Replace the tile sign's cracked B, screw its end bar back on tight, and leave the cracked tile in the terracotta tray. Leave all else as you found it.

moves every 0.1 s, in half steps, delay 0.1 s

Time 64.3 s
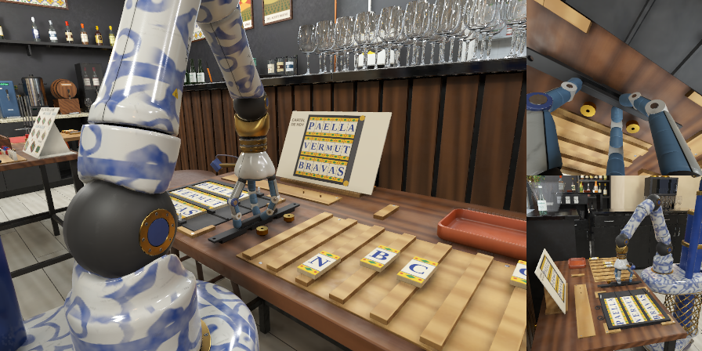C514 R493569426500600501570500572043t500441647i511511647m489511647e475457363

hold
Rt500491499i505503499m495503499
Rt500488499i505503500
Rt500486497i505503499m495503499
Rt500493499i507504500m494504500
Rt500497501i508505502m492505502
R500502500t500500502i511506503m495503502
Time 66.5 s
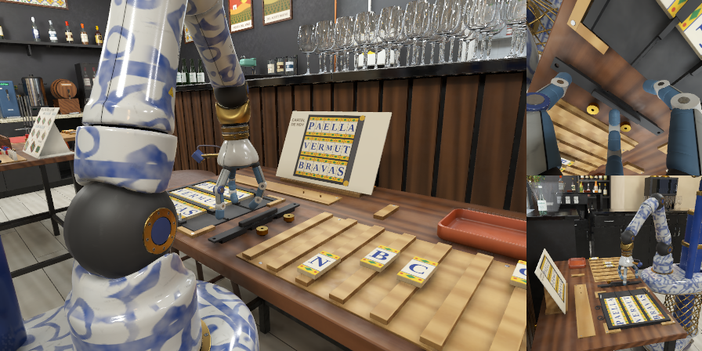C514 R483563426503600497555501583084t500426646i546528647m480511647e471455361

R439500506492466494500
R445500504492470494500
R455498503493474498500
R469498501496482499500
R484500501
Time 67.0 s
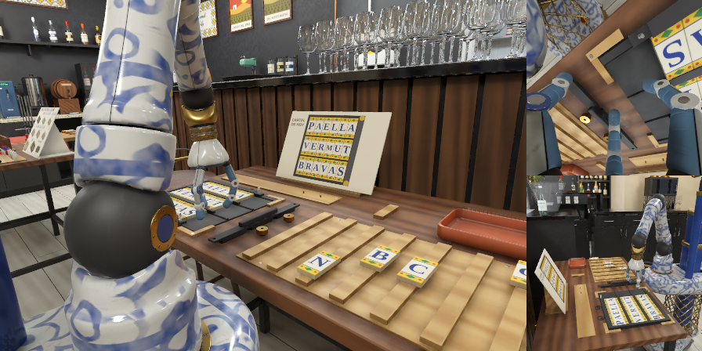C514 R468563428509599491529506596084t500427647i547527647m480511647e467456364

hold
R500500500500500500500
hold
Rt500499500
Rt500498500i504502500m493504502
Rt500497501i511507502m477513505
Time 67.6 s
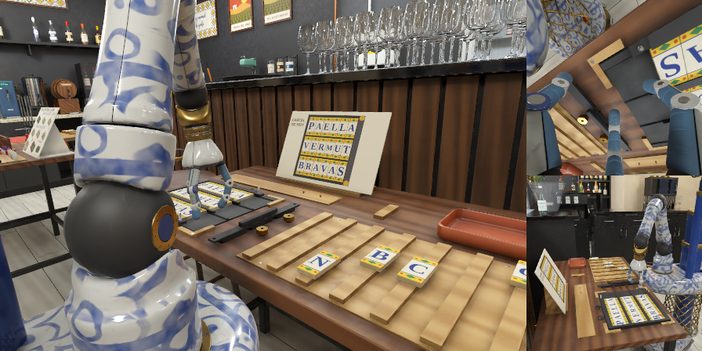C514 R466563428510599491525506597084t500426647i547527647m480512647e467456365

Rt500495500i515509501m465520503
Rt500496501i519511499m461523499
Rt500495500i514508498m469518495
Rt500499500
Rt500498499
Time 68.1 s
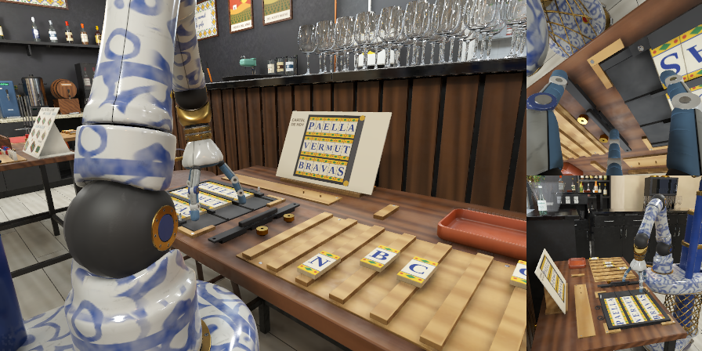C514 R466563428510599491526506596142t500419647i570540647m434538649e467456365

hold
Rt500504500i507504496m503498499
Rt500519504i512507493m512493503
Rt500542507m531482506
Rt500546503m531482504
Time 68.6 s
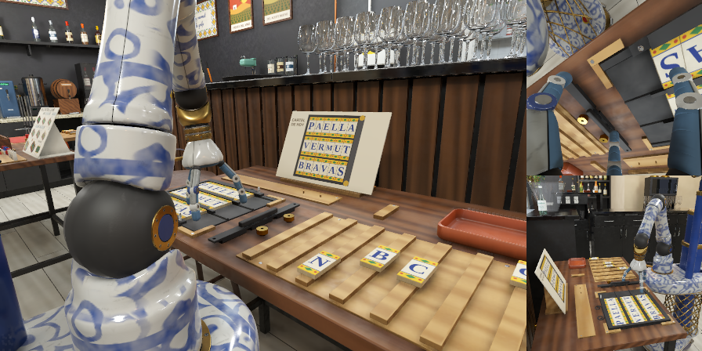C514 R466563428510599491526506596139t500432650i579546642m438536649e467456365

Rt500541498m531482500
Rt500526494m530482494
Rt500516494m523487495
Rt500506497m514492496
hold
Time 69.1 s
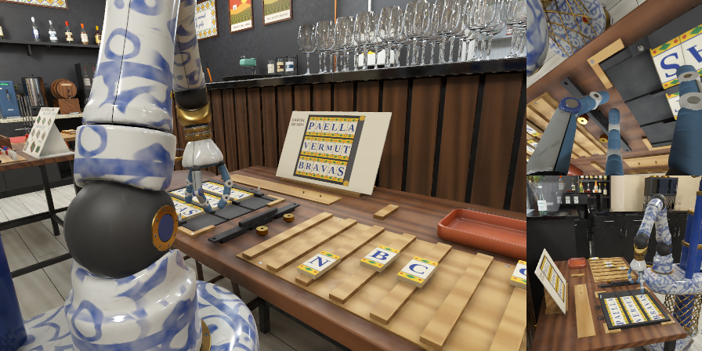C514 R466563428510599491526506596070t500485647i583548640m485509647e467456365

hold
R500516500
R500530500498498501500
R501534502
R500526500
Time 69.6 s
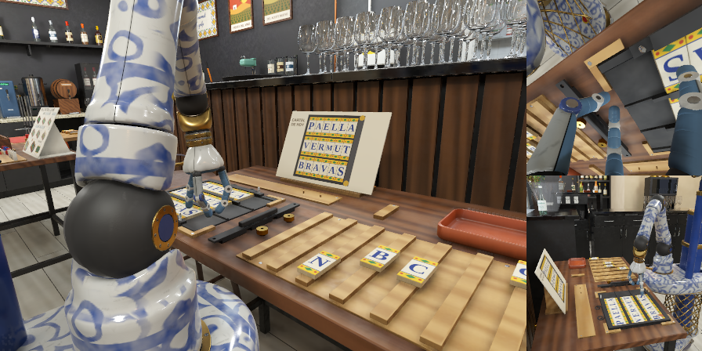C514 R466567428510599490525507597069t500484647i583548640m487508647e467457367

R501518497
R505510494
R512506486i498499500
R521504479i496497502
R530502470i492494504
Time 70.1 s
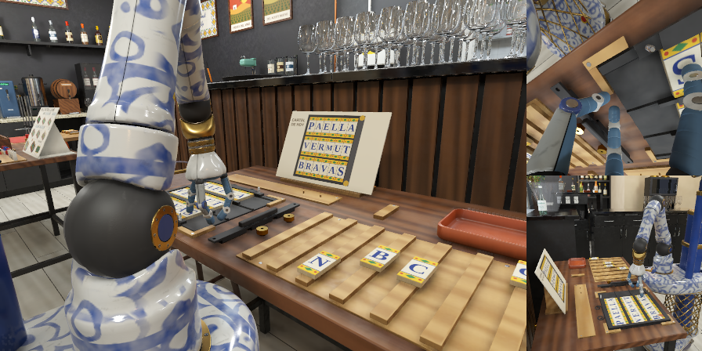C514 R468570426509599492525506597071t500484647i586550637m487508647e468458367

R534502467i489492507
R525500473i487491509
R517496482i486491510
R510486491i486492510
R503478497i489495507
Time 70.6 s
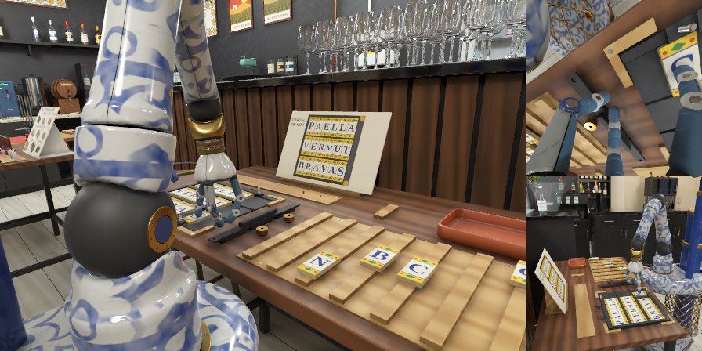C514 R473569420508599492525506597066t500484647i580545642m487508647e469455362

R490482509i497500502
R481490519i507505495
R484496515i510506493
R494498506i508505494
Ri505503496
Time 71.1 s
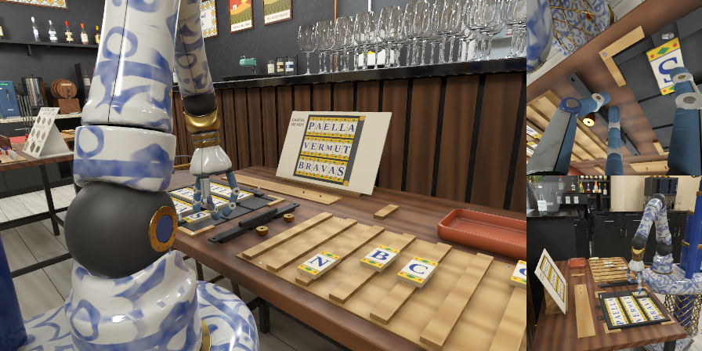C514 R471566423510599491525507597066t500484647i579546642m487508647e468455362

hold
R500500500t500488500i487492506m492505496
R495500506504494499500t500477494i482489507m483510490
R490502514506486498500i480488505
R485504519507478496500i486492502m487507497
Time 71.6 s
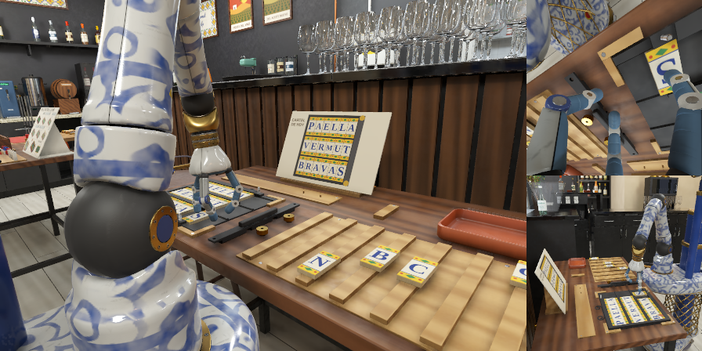C514 R470566424510599492522505597075t500468644i568539646m477513640e468455362

R482504522511474495500t500499495i489493500m495503498
R480504523511472495500t500503495i489494500
R482504524511472496500i489494500
R483504526511470496500i489494500
R480504525511470495500i489494500
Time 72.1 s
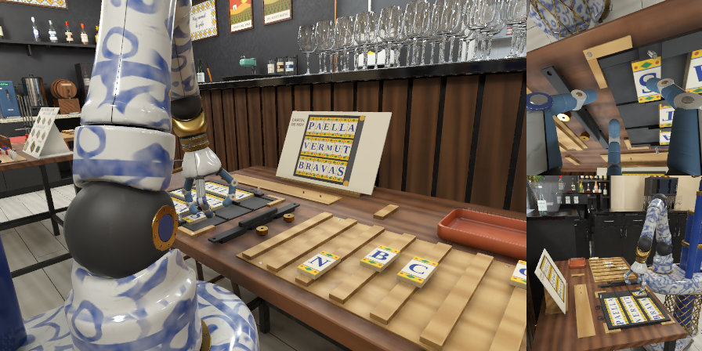C514 R466567430515599504498496600068t500465636i549529646m470518636e466456363

R480504523511472495500i489494499
R482504522511474495500t500499502i490494495
R485502519510476497500t500495505i490494491
R488502516508482498500t500502502i495497501m506497498
R494502508t500516493i480488498m519489490
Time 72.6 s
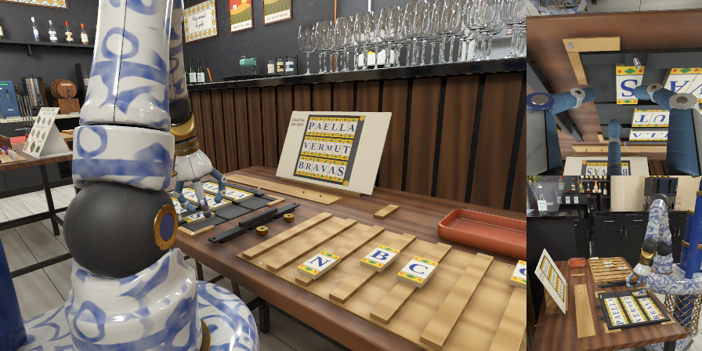C514 R461568436517597516474488596057t500462640i532519640m470518636e465456364

R499500503502496499500t500502496i498499495m499500500
Rt500506496i488493490m506496498
Rt500492502i507504496m489506505
Rt500495501
hold
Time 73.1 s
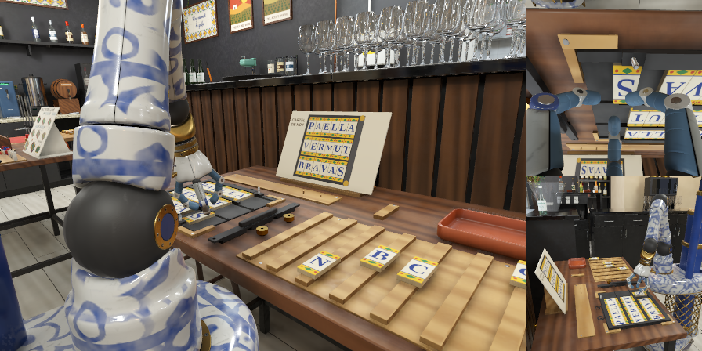C514 R461568437517597518471487595043t500469636i524514636m475514635e464456364

Rt500498500i504502500
hold
hold
R488510510500502500500
R478518517
R481524514
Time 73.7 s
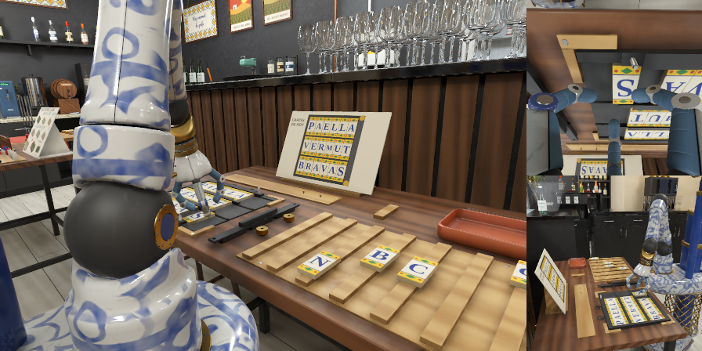C514 R459570438517597518472487595054t500465636i530517636m470517636e464457367

R494524506
R498516501
hold
hold
hold
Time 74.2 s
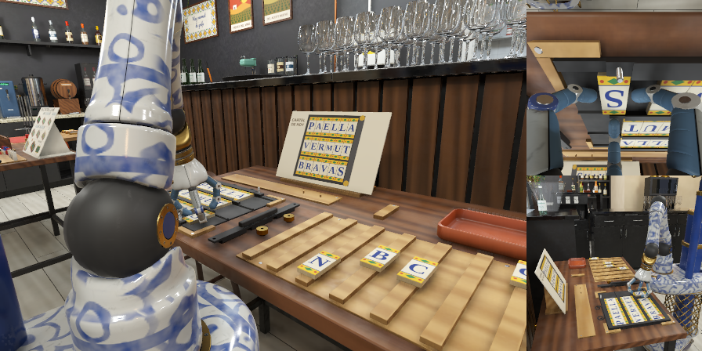C514 R458573440517597518472487595054t500465636i530517636m470517636e464458369

R500502500t500503498i498499497m502499497
R500504500t500507496i496498496m504498496
Rt500505497i496498497m504498497
R500502500i496498499m504498498
Ri496497500m504498500
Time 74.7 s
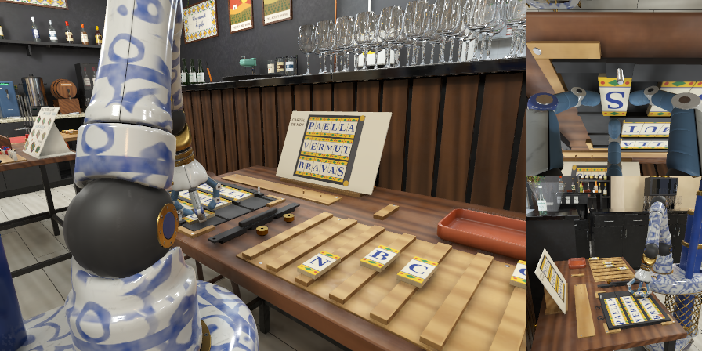C514 R458574440517597518472487595044t500471633i527515632m473515633e464458370

Ri499499500m504497500
Rt500496501i501500500m504497500
Rm505497500
Rm505498500
Rm505498500
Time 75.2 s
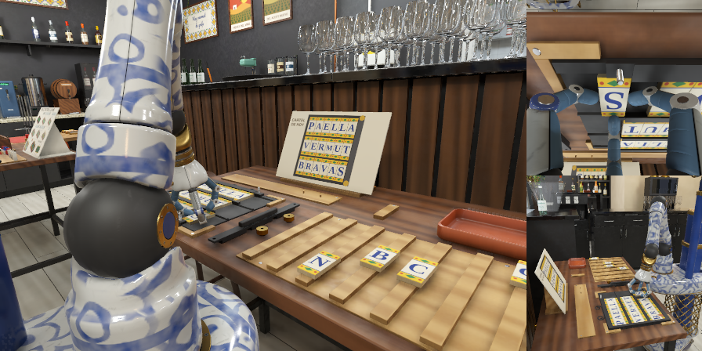C514 R458574440517597518472487595041t500467634i526515633m480511633e464458370

Rm505497500
Rm504497500
Rm504497500
Rm505497500
Rm505497500
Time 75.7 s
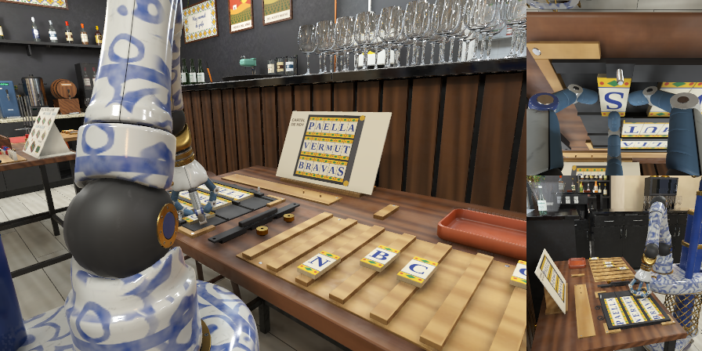C514 R458574440517597518472487595037t500467634i526515633m486508633e464458370

Rm505497500
Rm505497500
Rm505497500
R500502500m505498500
Rm504498500
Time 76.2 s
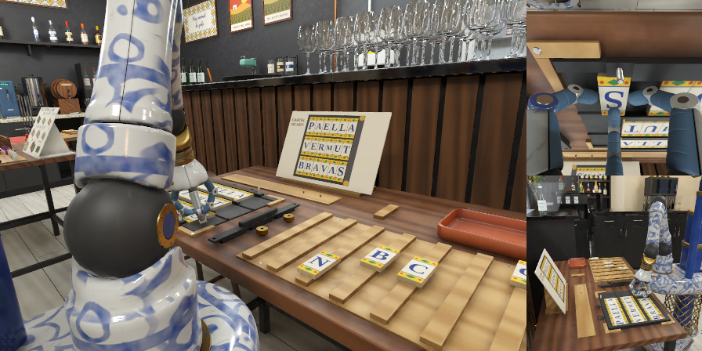C514 R458574440517597518472487595032t500467634i526515633m493504632e464458370

Rt500503499i497498499m502499499
Rt500506497i493497497m504498496
Rt500507497i492495496m505497495
Rt500504498i495497497m503498497
Ri496496498
hold
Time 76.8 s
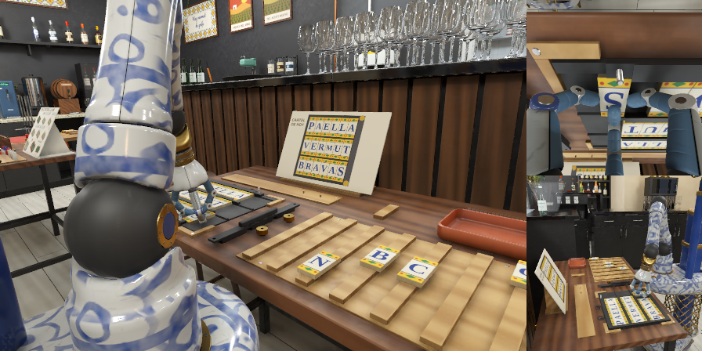C514 R458574440517597518472487595023t500470632i523514632m499501628e464459370

hold
R508498493i495495497m501500500
R516498485
R521496479
R519490481t500504498
R515474487
R514462490
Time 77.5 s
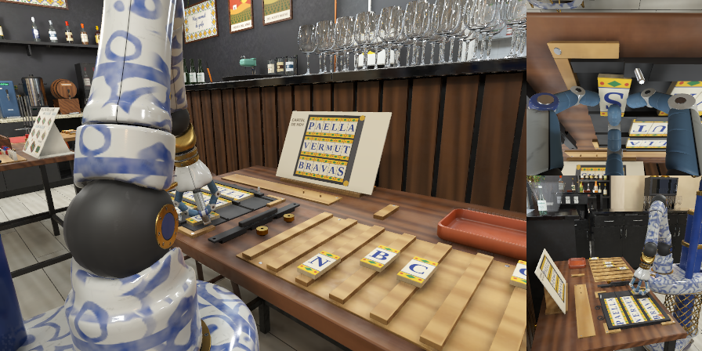C514 R461573436517597518472487595022t500470632i523514632m499501628e464457366

R537464476
R565474459
R584486447498498501500
R591496441i496493497
R596500439500498500500
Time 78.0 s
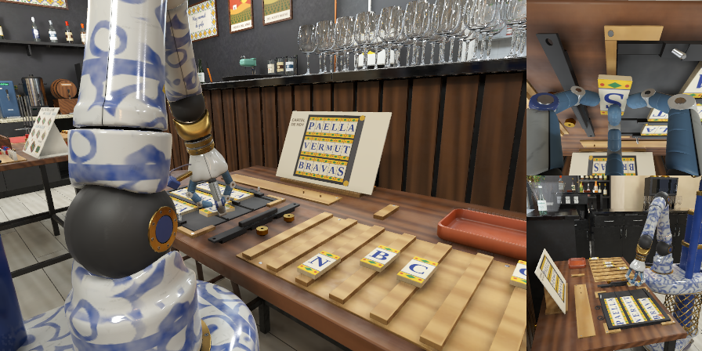C514 R473566428516597518472487595022t500470632i522515631m499501628e466453354

R596500439500498500500
R594500440
R592500440497498499500
R594498440
R594500440498498501500
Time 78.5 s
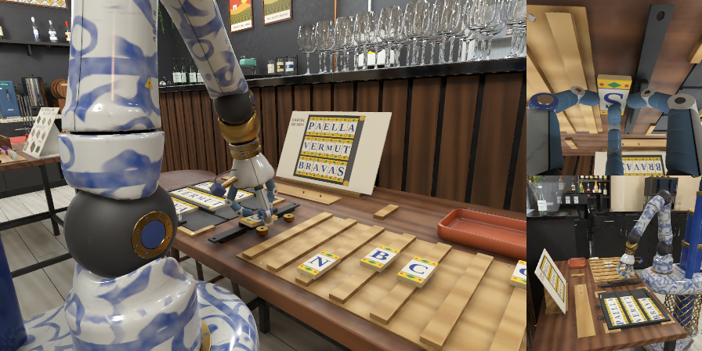C514 R499566412516597519470486594022t500470632i522514631m499501628e467451344

R591502443500496500500
R583506449
R556518464
R528530481
R509528495
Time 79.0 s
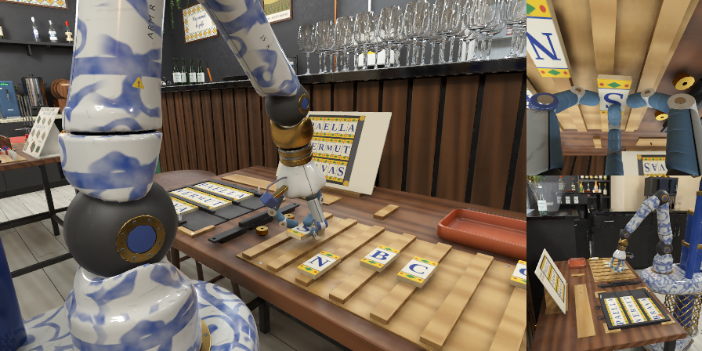C514 R520568399515597519468486594022t500470632i522514631m499501628e471451342

R502518499
hold
Ri497493497
hold
hold
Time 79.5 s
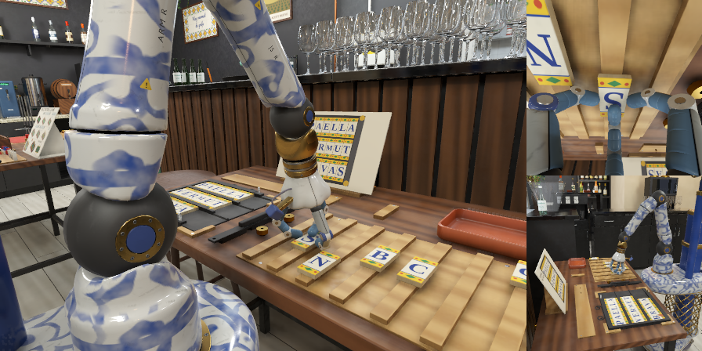C514 R521572398516597519468487594022t500470632i522514631m499501628e474451345

Rt500502499i498496499
R500498500t500501500i499500500
R500492500t500499501i501501500m499501500
R500488500t500498503i502501500m498501500
Ri503501500m497502500
R500496500t500493509i507503505m488507503
Rt500490511i509504509m479512504
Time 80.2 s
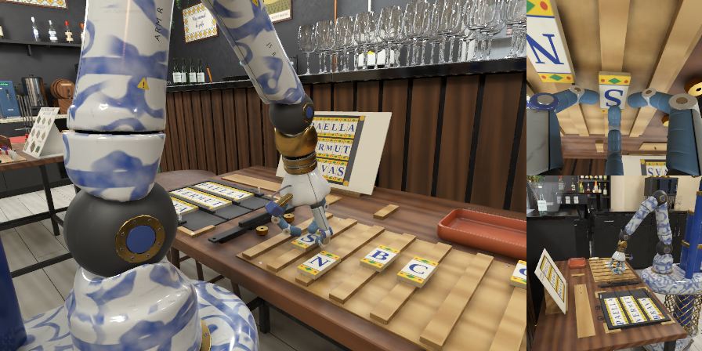C514 R521571398516597519468487594026t500468634i524515632m498502628e473451344

Rt500493508i507503506m476513506
Rt500498502i503501502m480511508
R500492500t500502497i499499497m490506504
R496472501t500496502i503501504m491505508
R481458508t500489503i509505508m489506510
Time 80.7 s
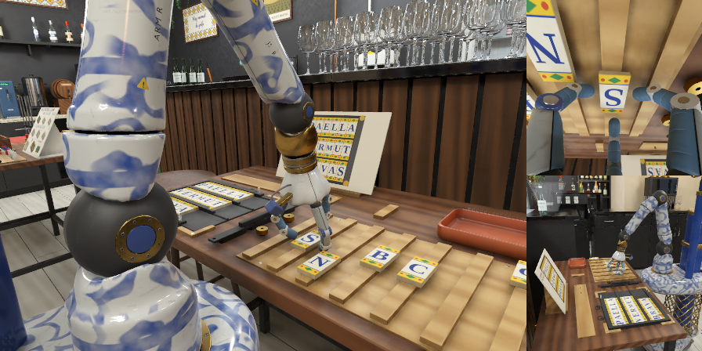C514 R521570398516597519468487594057t500460643i531519638m471517637e472451343

R450464522t500484503i513507508m486508508
R423480534t500483501i514508504m486508504
R406492541t500489500i510506501m490506501
R400498543t500496499
R398500544t500502500
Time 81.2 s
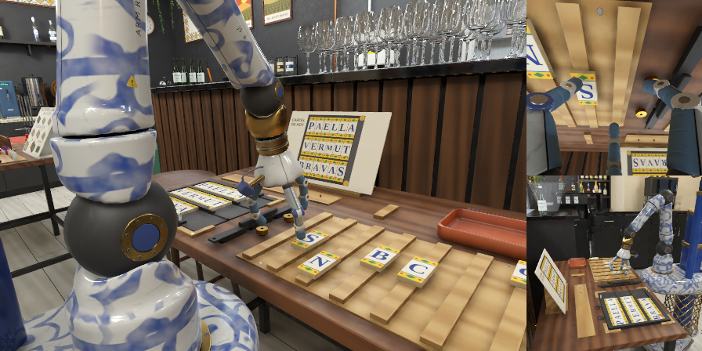C514 R504563406516597519468487594099t500439647i549528647m452528647e463450339

R400500543t500503500
R401500547500500500500
R408502549498504501500
R422502547495518504500
R438500544492530507500
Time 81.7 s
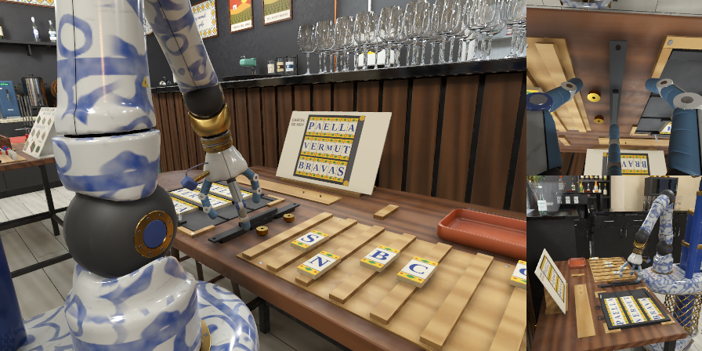C514 R481563416517597518469488594099t500442647i550529646m450529647e462450342

R448500543488536508500
R456500541488536508500
R462500539489536505500
R464500538489536505500
R465500536489534505500
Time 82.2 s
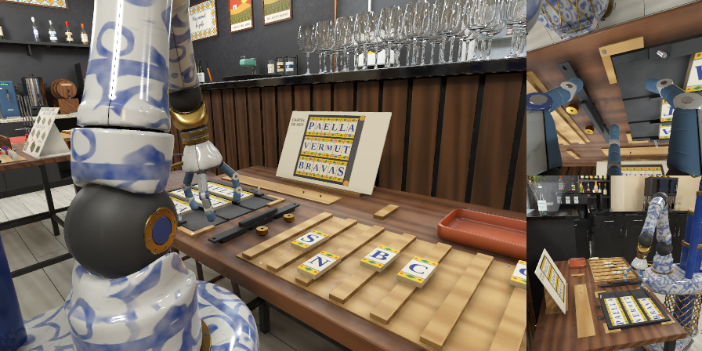C514 R467563427515599503500497600099t500442647i550529646m450529647e467454359

R468500533489530505500
R477500526493524504500
R484500517495516504500
hold
hold
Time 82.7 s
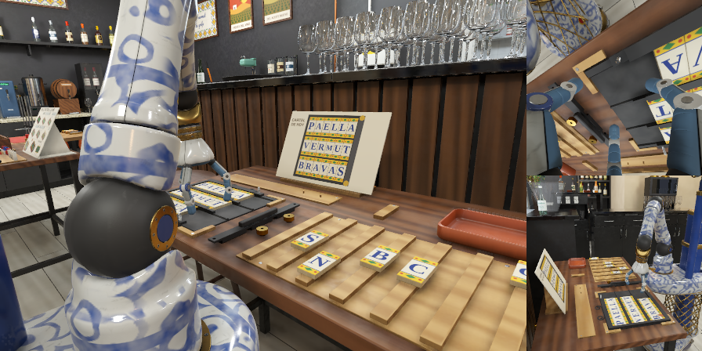C514 R460563434510599491524506597099t500442647i550529646m450529647e469459371

R500500500500500500500
hold
hold
Rt500517500i512507501m514492500
Rt500533501i515509499m521488502
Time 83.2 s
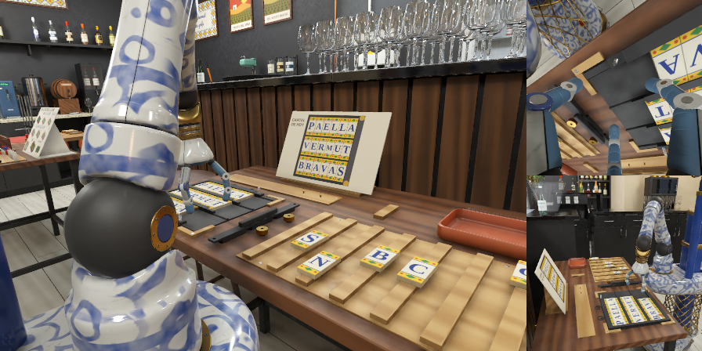C514 R459563434510599491525507597099t500442647i550529646m450529647e469460371

Rt500530502i518510497
Rt500526499i516509495m518490501
Ri513508496m519489499
Ri511506496m515491498
Ri509505496
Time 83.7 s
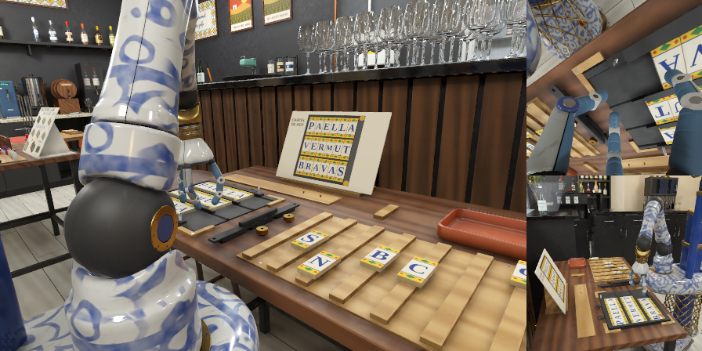C514 R459563434510599491525507597070t500482647i574543643m477513649e469460371

hold
hold
R502516499
R502530499
R500534500
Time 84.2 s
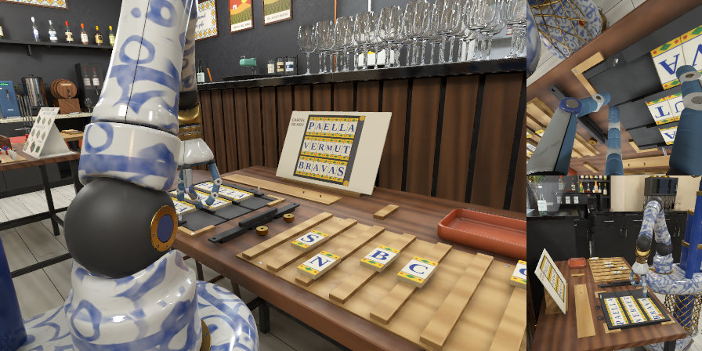C514 R459564434510599491525507597068t500485647i582548639m486508647e469460372

R499526498
R503516497
R508508493
R517506482500500500500i499499502
R530504470i496498504
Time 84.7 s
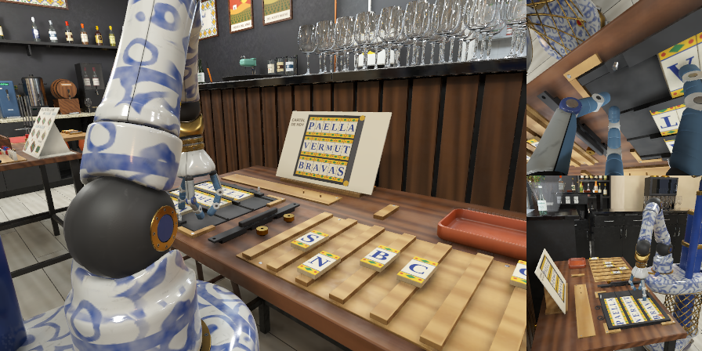C514 R460570434509599491525506597070t500485647i585549637m486508647e470461374

R543502457i491495508
R550500451i487493509
R549500449
R544502453
R534502467
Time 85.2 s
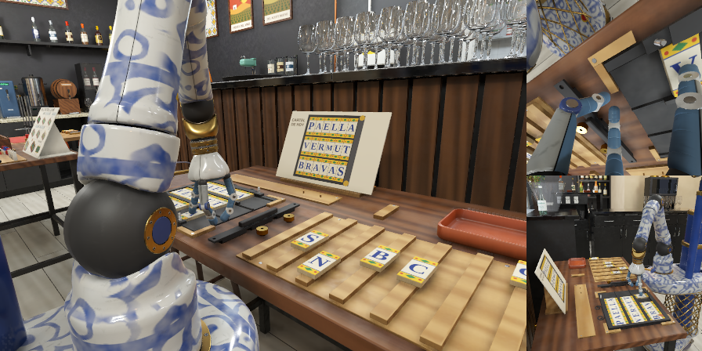C514 R470569424508599493525505597070t500485647i584549640m486508647e471457364

R523500478
R511488488
R503478497
R490480509
R481488520
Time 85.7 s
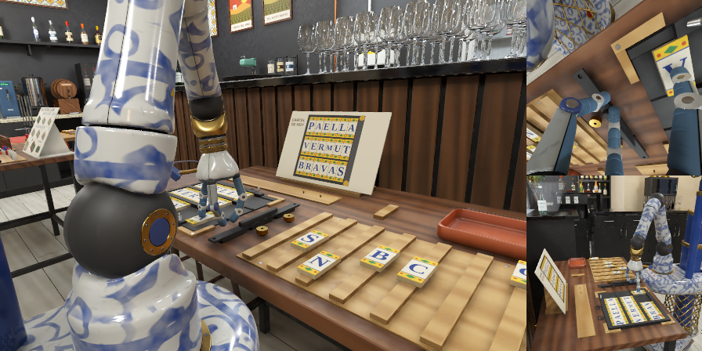C514 R475567419509599492525506597064t500485647i576544645m486508647e470455360

R484496515
R494498506
hold
hold
R495500506502494499500t500488500i493496502m492505496
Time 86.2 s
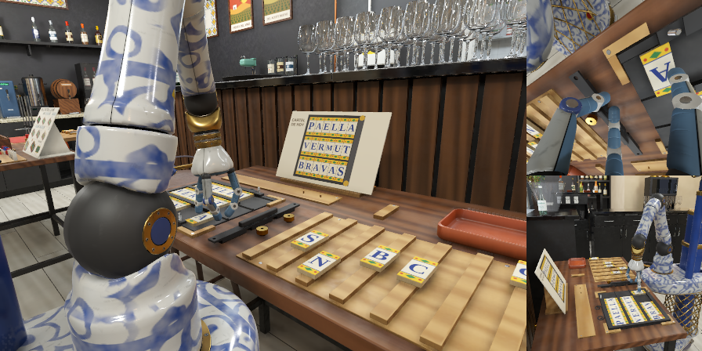C514 R472566422509599491525506597063t500485647i575544645m486508647e470455361

R491502511506488498500t500476494i488493501m484509489
R486504517507482496500t500479494i487492501
R484504522507478496500i490494500m488507497
R482504522509476495500t500500495i490494500m495503499
R482502522510476497500t500503495i490494500m498501499
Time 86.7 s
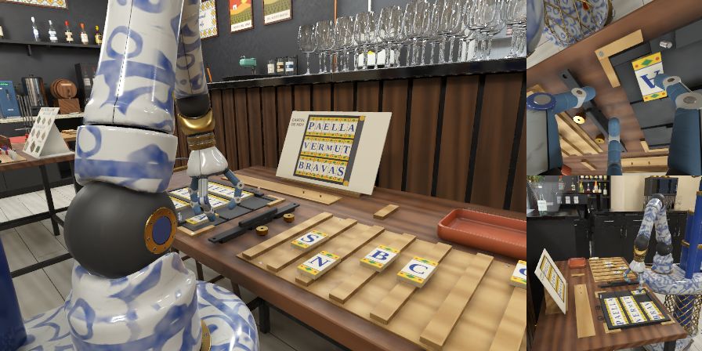C514 R469566426513599497511501599078t500462641i559535647m470517638e469455362

R481502520510476497500i490494500
R484504522509476495500i490494500
R484504522509478495500i490494500
R482504522509478495500i490494500
R482504522510476497500t500499502i490494496
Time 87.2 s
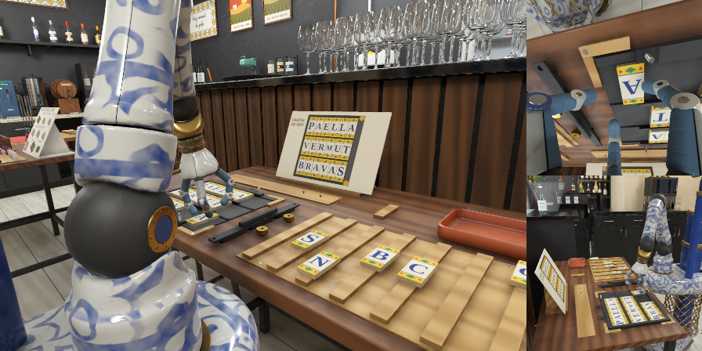C514 R465567432516598508490493599064t500465636i544525647m470517636e468456363

R484504522510476497500t500496505i490494491
R487502519508480498500t500501503i492495497m504498499
R490502514506486498500t500516494i480488497m518490491
R494500508504492499500t500502496i498499495m499501500e505502503
Rt500507496i488493491m508496497
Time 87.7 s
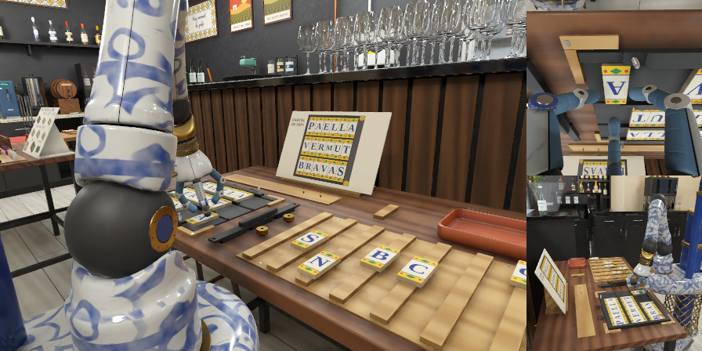C514 R461568437516597518473487595037t500472636i525514641m479512632e467456364

R500500500t500492501i507504496m490505504
Rt500495501
hold
Rm497502501
hold
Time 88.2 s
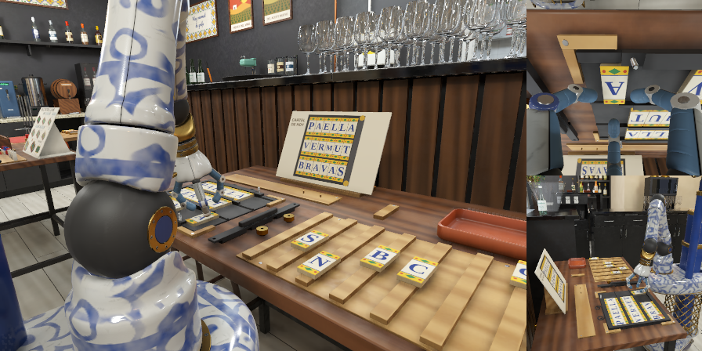C514 R461568437516597518472487595053t500465636i530517636m470517636e468456364

hold
R499512498
R499522498
R500524500
R498520501
R500512500
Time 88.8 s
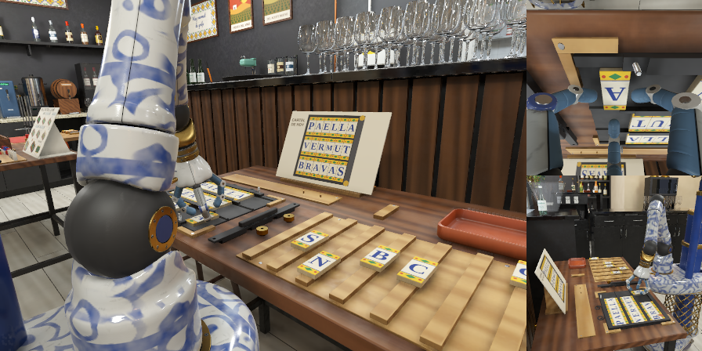C514 R461572437516597518472487595053t500465636i530517636m470517636e468457367

R500504500
hold
hold
R500502500t500502498i497499497m502499497
R500502500499498498500t500505497i496498497m504498497
R500502500t500505497i496498497m504498497
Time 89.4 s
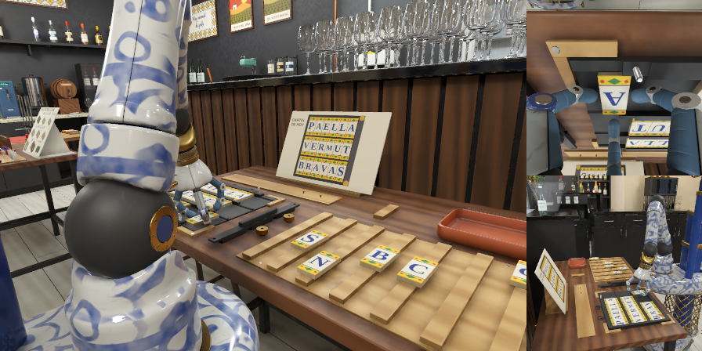C514 R461574437517597518472487595050t500467635i529517634m471516634e468458368

R500502500t500503498i496498499m504498499
Ri495497499m504498499
Ri496497500m505497500
Rt500497501i501500500m504497500
Rm504497500
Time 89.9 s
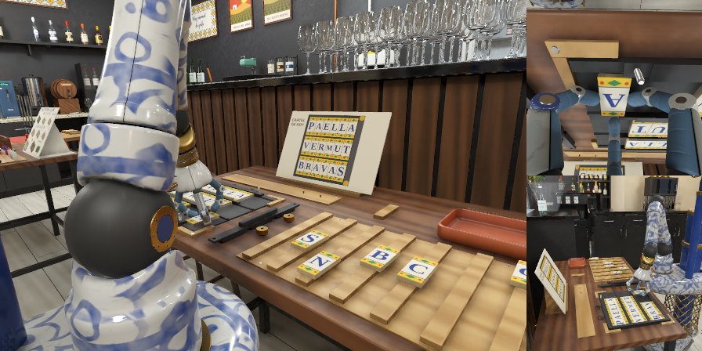C514 R461574437517597518471488595040t500470633i524514633m477513633e468458368

Rm504497500
Rm505498500
Rm505498500
Rm505498500
Rm504497500
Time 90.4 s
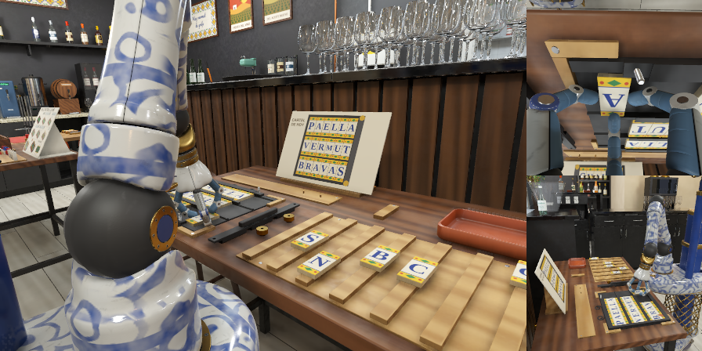C514 R461574437517597518471488595038t500468634i525515633m483510633e468458368

Rm504497500
Rm504497500
Rm505497500
Rm505498500
Rm505498500
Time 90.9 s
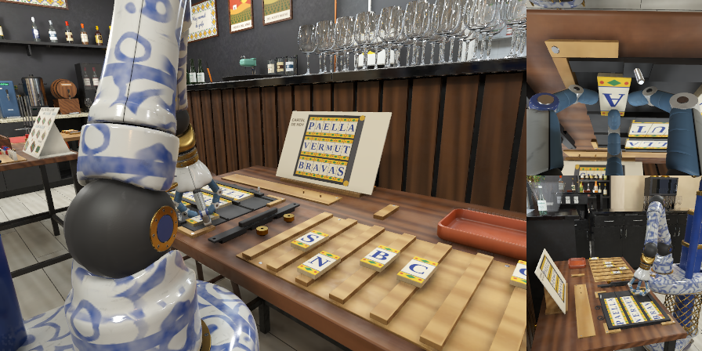C514 R461574437517597518471488595033t500467634i525515633m490505633e468458368

Rm505498500
Rm504497500
Rt500502499i497498499m502499499
Rt500505498i494497498m503498497
Rt500506497i492495496m505497495
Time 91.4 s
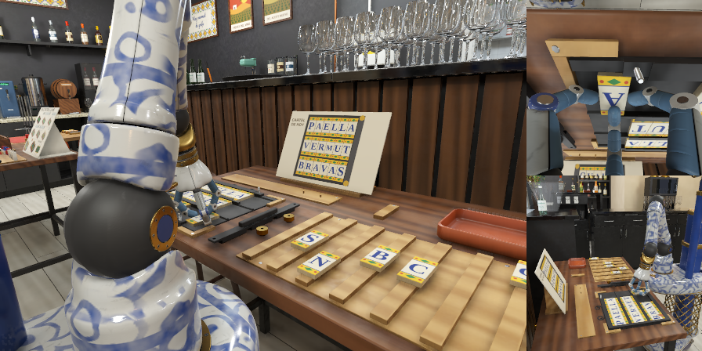C514 R461574437517597518471488595027t500469633i524514632m495503632e468458368

Rt500504498i495497497m503498497
hold
Ri495496497
Rm501500500
Ri495495497
R502498499
R505492494t500504498m501499499
R509484489i494495497
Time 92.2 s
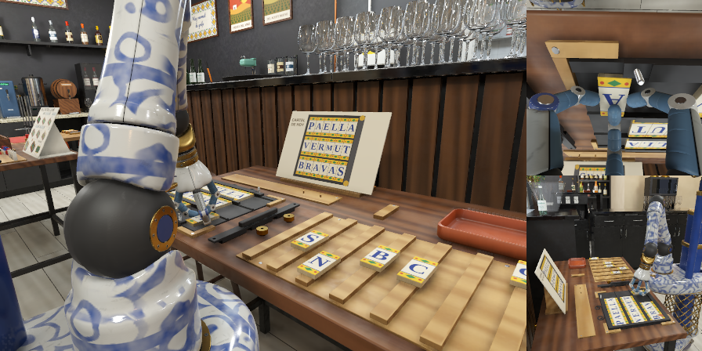C514 R461574437517597518471488595022t500470632i523514632m499501628e468458367

R513468488
R520458490
R548466485
R579482478
R598494472
